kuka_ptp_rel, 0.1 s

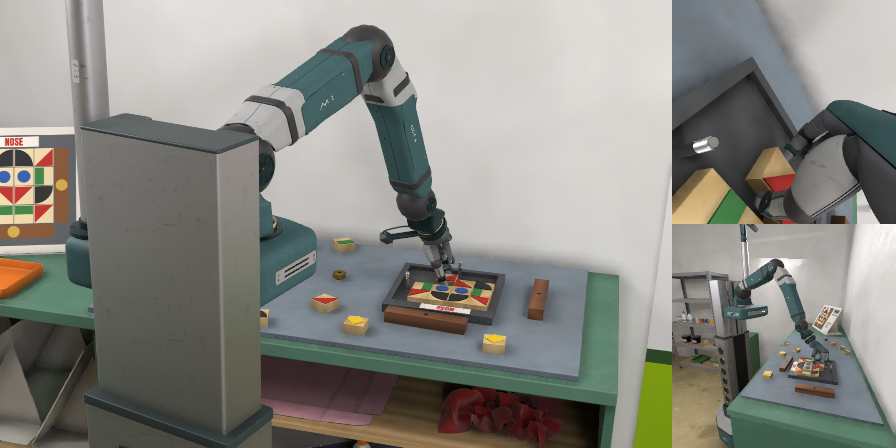R joints 8 62 94 -17 -29, 676 -90 39, 8 -30 -95, 97 25 0, 23, tips 16 21 124, 15 72 126, 6 45 63. Torso joints 760. Base. Camera -1081 -833 821, 82 47 -33, 51 -86 2

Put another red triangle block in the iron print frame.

PTP_REL {A1 -0.03, A2 -0.04, A3 0.06, A4 -0.04, A5 0.01}
GRIP(27.0)
SET_thumb({thumb_x -0.3, thumb_y -1.9, thumb_z 0.1})
SET_index({index_x 0.0, index_y 2.0, index_z 0.2})
